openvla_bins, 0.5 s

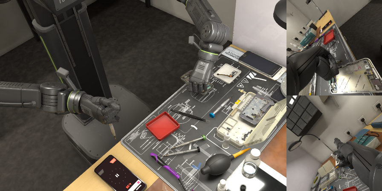R -41 9 718, 94 -30 18, 34 69 -64, 0, tips 46 84 65, 19 39 47, 4 38 45, -11 35 39, -24 37 53. L 183 -19 987, 12 65 75, 54 -67 50, 0, tips 14 -33 90, 16 -43 92, 5 -37 58, -8 -35 51, -18 -34 46. Base. Camera 763, -11 -65 -75

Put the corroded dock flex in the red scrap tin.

128 128 128 128 128 128 0 128 128 128 128 128 128 128 128 128 128 128 128 128 128 128 126 118 117 128 128 128 0 128 128 128 128 128 128 128 128 128 128 128 128 128 128 128 128 128 128
